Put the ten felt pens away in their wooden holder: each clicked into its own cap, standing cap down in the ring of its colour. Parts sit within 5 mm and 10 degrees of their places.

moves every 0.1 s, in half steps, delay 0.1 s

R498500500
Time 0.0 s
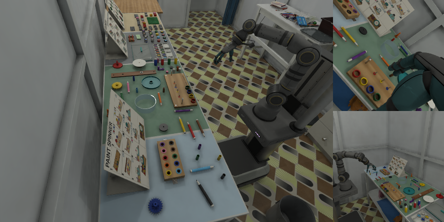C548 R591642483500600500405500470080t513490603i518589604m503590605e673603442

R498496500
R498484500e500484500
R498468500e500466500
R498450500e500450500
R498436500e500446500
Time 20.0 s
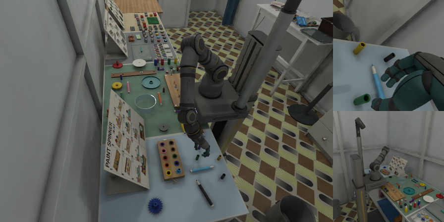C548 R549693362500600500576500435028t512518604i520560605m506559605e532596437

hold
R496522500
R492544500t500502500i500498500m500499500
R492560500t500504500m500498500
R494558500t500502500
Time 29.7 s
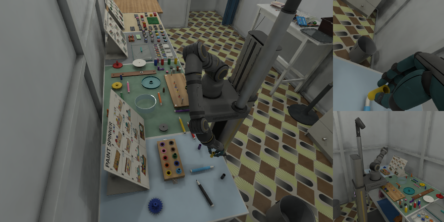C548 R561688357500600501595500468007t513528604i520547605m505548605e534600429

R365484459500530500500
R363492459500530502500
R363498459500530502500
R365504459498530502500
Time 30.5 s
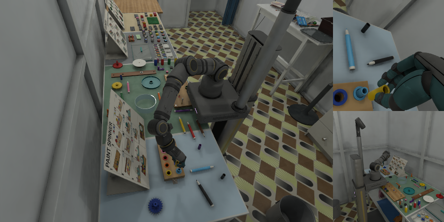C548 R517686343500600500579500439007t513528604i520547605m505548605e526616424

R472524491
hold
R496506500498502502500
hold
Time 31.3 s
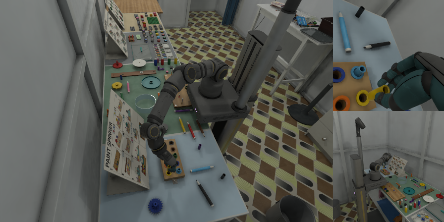C548 R510691340500600500575500434007t513528604i520547605m505548605e525622421

R502548498494500494500
R500544500496500496500t500509498
R500538502
R500534502
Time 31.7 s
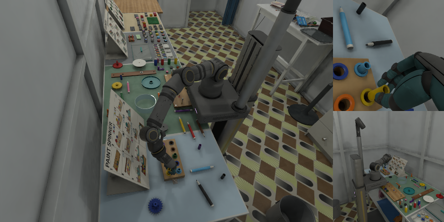C548 R511697340503600497575496434007t513528604i520547605m505548605e524627421

R500526502
R500516502t500507498i499496499m500496499
R500508502t500502500i500499500m500499500
Rt500499500i500501500m500501500
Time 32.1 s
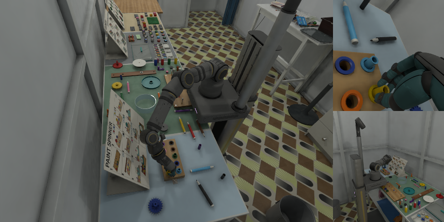C548 R511702340503600496575496434007t512527604i520547605m505548605e524630420

Rt500499500i500501500
Rt500498500i500502500m500502500
Rt500498500i500502500m500503500
Rt500495500i500507500m500507500
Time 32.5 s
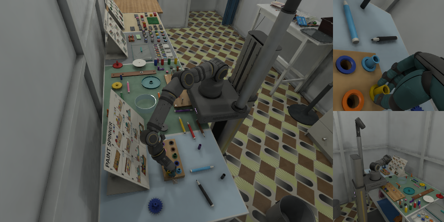C548 R511703340503600496575496434011t512525605i521549605m505549605e524630420

Rt500493500i500510500m500509500
Rt500495500
hold
Rm501502500
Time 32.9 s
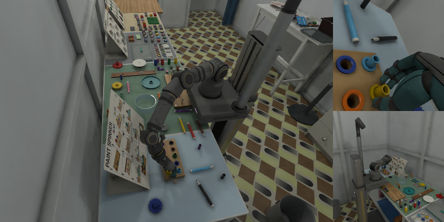C548 R511703340503600496575496434026t512519605i521558605m505558605e524630420

hold
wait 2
R504482502
R510466502500498500500
R532452501500496500500
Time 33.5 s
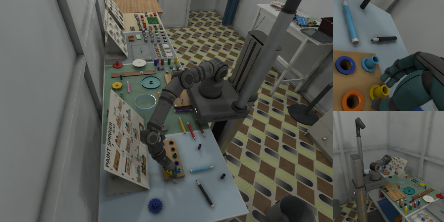C548 R511702340503600496575496434028t512519605i521559605m506560605e524630420

R560450499500492500500
R594458498502490500500
R620466496502486502500
R636478497502484502500e536438493
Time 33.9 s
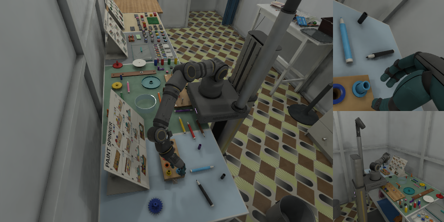C548 R522694339502600497578496438028t512519605i521559605m506560605e525621422

R642484497502484502500
R644492497502484500500
R642496497502484500500
R640498497502482500500
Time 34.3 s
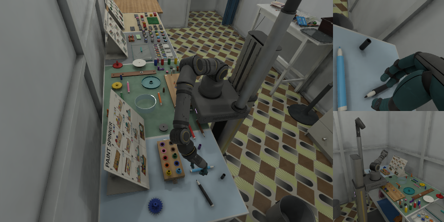C548 R545692338501600498583498445028t512519605i521559605m506560605e531612421

R636500495502482502500
R620502498502486502500
R600502498500488502500
R574502499500492500500
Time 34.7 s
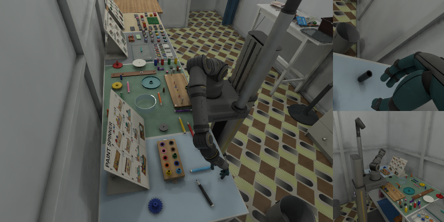C548 R567692337500600500588500453028t512519605i521559605m506560605e538608416

R554500499500494500500
R532500499
hold
hold
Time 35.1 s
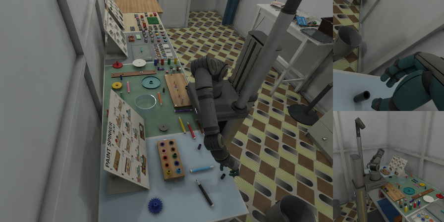C548 R576693337500600500590500456028t512519605i521559605m506560605e542608414

hold
R500522504
R500544506500498498500t501502500i499499500m500499500
R500562506t501506499i499497499m500497499
R498558502t501503500i500498500m500498500
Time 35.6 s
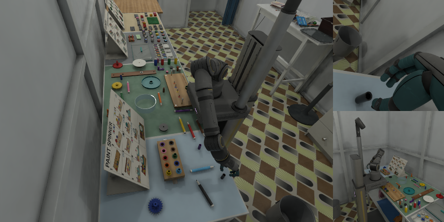C548 R577696337500600500590500456028t512519605i520559605m506559605e542609413

R498546502t500505500i500496500m500495500
R498532502
Rt500504500i500496500m500495500
Rt500504500i500495500m500495500
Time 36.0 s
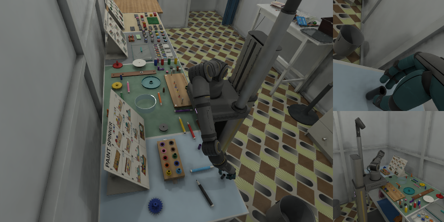C548 R577704337501600500590499457018t513524604i520555605m506555605e540615411

Rt500504500m500495500
Rt500504500i500495500m500495500
Rt500499500i500495500m499500500
Ri500495500
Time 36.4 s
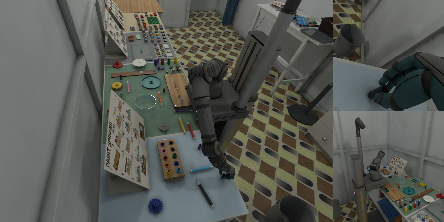C548 R577705338501600500590499457010t513527605i520551605m506550606e540615411

Rt500505499i500499500m500497499
Rt501511497i499499499m500495498
R500492502t501508498i499501499m500496499
R498476502i499498499
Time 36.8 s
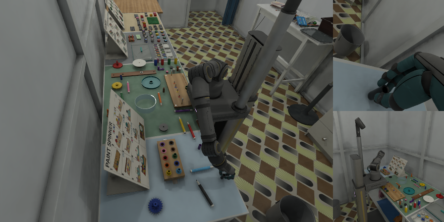C548 R577705338501600500590499457009t513528605i520549606m505550605e540615411

R492456506500498500500t500507498m500496498
R482438512500494500500i499496499m500495498
R465430527500488500500
R441428543500478500500
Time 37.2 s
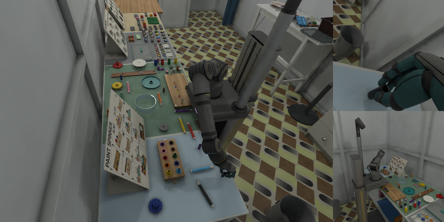C548 R576700338500600500591500458008t513529604i520549605m505550605e540612413

R417438560500470500500t500508498
R401450572500464500500t500509497m500494497
R393464576500462500500t500510497i500496498
R392474580502462500500
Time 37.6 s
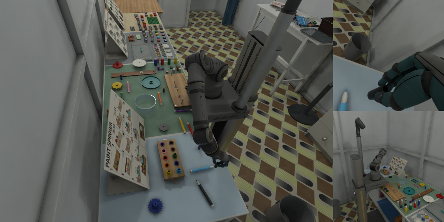C548 R564689346500600499596500471008t513529604i520549605m506550606e536606421

R390482580502460500500
R390486580502460500500
R388492580502460500500
R388498580502460502500
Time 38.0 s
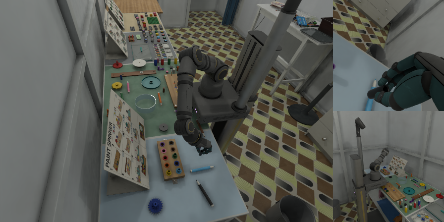C548 R546685359500600499600500494007t513529604i520548605m506549605e530605428

R390504580500460502500
R392508578500460500500
R401512572500464500500
R417516562502470500500
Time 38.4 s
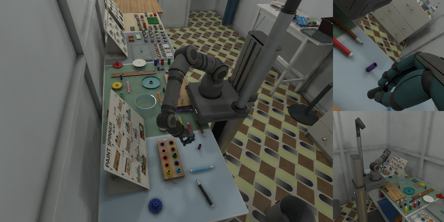C548 R528685372500600499599500516007t513529604i520548605m506549605e525607433

R439522545502478502500
R461526531502486502500
R476522518500492500500
R490514510500496500500t501511496i499497499m499493497
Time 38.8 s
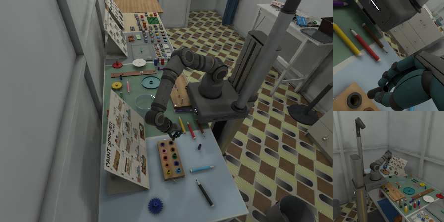C548 R516689381500600500595500530007t513529604i520548605m506549605e522611435

hold
hold
hold
hold
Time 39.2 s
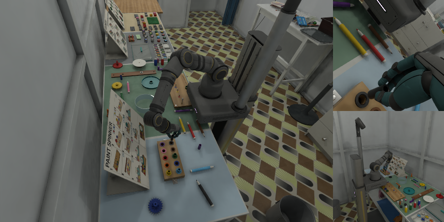C548 R515690382500600500595500532007t513529604i520549605m505549605e522612435

R498520500498500498500
R496538498494500496500
R496550500494500494500
R496544500
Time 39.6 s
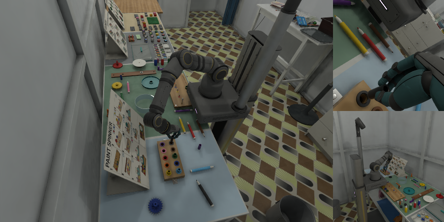C548 R515693381501600499595500532007t513529604i520549605m505549605e521613435

R498538502t500509497i499496499
R500534502
R500526502
R500518502t500507498i499497499m500495498
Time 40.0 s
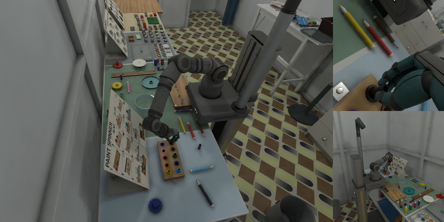C548 R515700381503600497595498532007t513529604i520549605m505549605e519618434

Rt500503499i500499499m500498499
Rt500499500i500501500m500501500
Rt500499500i500502500m500502500
Rt500499500i500502500m500502500
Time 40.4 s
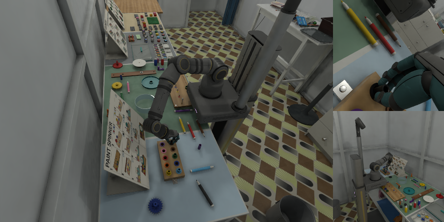C548 R515703381503600497595498532009t513528604i520549605m505550605e519619434

Rt500498500i500503500m500503500
Rt500494500i500506500m500507500
Rt500492500i500508500m500508500
hold
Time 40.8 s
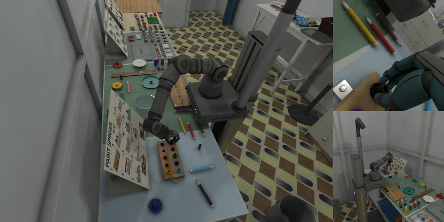C548 R515703381503600497595498532015t513525604i520553605m505554605e519619433

hold
hold
hold
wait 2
R502484502
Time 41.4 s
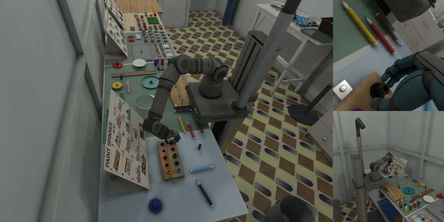C548 R515703381503600497595498532028t513519604i520559605m505560605e519619433

R506466502
R526450499
R550446497502500502500
R586454492e530442501
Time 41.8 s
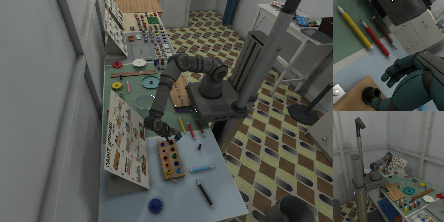C548 R517697381502600497595499532028t513519604i520559605m505560605e520616434

R612466490504498502500
R630480489
R630492489502500502500
R616498492502500502500
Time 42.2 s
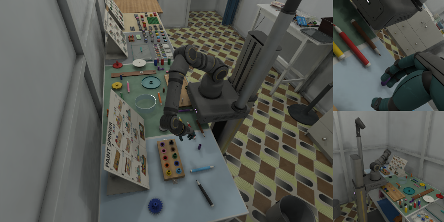C548 R535692379501600499594500533028t513519604i520559605m505560605e525607434

R596502494
R572502495
R552502497
R530502499
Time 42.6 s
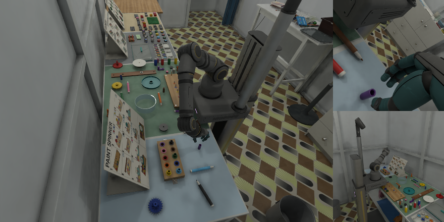C548 R551693378500600500594500533028t513519604i520559605m505560605e529603432

hold
hold
hold
hold
R498522502
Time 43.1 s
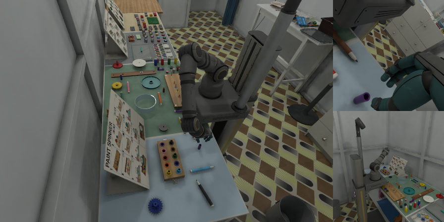C548 R554693378500600500594500533028t513519604i520559605m505560605e530603431

R498544502502500500500t500502500i500499500m500498500
R498560504t500503500i500500501
R498558502t500507499i499498500m500496499
R498546502t499504500i500497500m500496500
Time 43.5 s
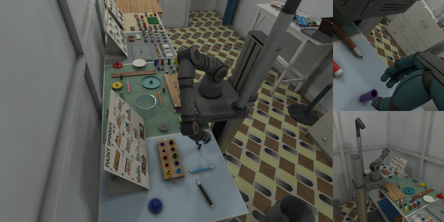C548 R554700378500600501594500533025t513521604i520559605m505558605e529606429

R498532502t499503500i500495500m500495500
Rt500502500i500496500m500496500
Rt500502500i500495500m500495500
Rt500503500i500495500m500495500
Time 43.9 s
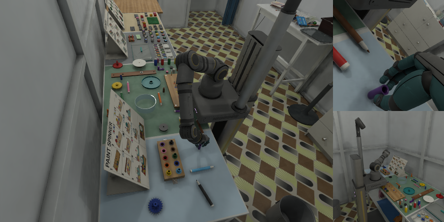C548 R553705378500600501594500533016t513525604i520554605m505553605e527610427

Ri500495500m500495500
Rt500503500i500495500m500495500
Rt500498500i500495500m500500499
Rt500501500i500499500m500499500
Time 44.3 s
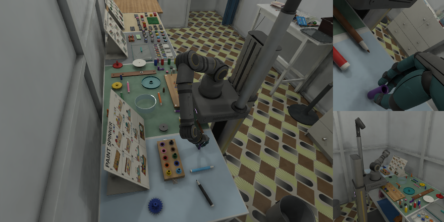C548 R554705378500600501594500533010t513526604i520549606m505548606e527610427

Rt501506499i499499499m500498499
R498492502t501508498i499499499m500497499
R498478502t501506499
R494458502t500506498i500497499
